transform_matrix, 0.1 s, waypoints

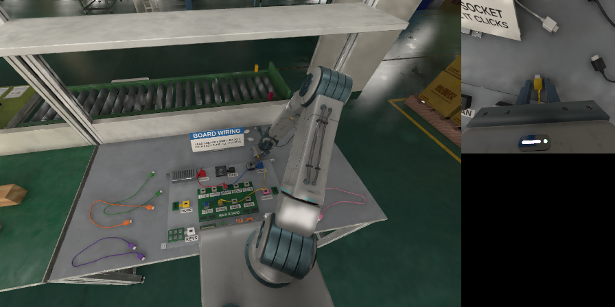R 565 -103 20, 32 10 -94, 31 -95 0, 27. Base. Camera -3 138 802, 60 -10 -79, -16 -99 0
matrix: 0.895 0.313 0.318 0.565 0.295 -0.950 0.104 -0.103 0.334 0.001 -0.942 0.020; gripper: 0.027
base: 0.000 0.000 0.000

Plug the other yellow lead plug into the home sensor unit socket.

matrix: 0.897 0.319 0.306 0.565 0.301 -0.948 0.106 -0.103 0.324 -0.003 -0.946 0.021; gripper: 0.000
base: 0.000 0.000 0.001
